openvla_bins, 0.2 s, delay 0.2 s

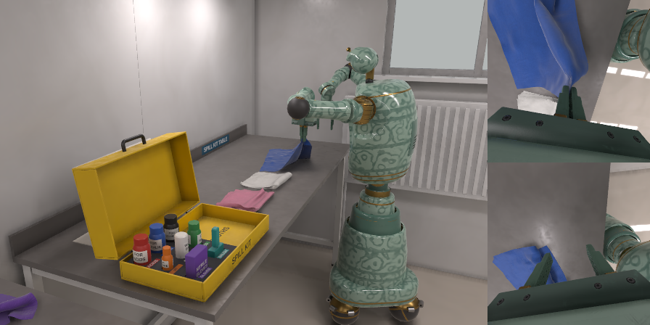R 463 -201 2409, 0 96 29, 96 8 -27, 65. L 293 -116 2080, 0 95 30, 87 15 -47, 3. Base. Camera 667, -1 -96 -30

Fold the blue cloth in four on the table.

128 128 128 128 128 128 151 128 128 127 128 127 129 0 128 128 128
